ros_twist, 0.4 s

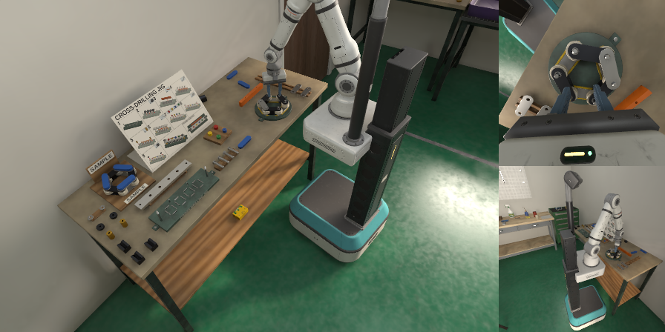R 418 100 90, 0 1 -100, 62 79 1, 44. Base. Camera -546 1135 1136, 51 -43 -75, -71 -70 -8

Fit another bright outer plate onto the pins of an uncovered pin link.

twist: {linear: {x: -0.046, y: -0.155, z: -0.007}, angular: {x: 0.00, y: -0.01, z: -0.67}}
gripper: {position: 0.044}
cmd_vel: {linear: {x: 0.000, y: 0.000}, angular: {z: 0.000}}
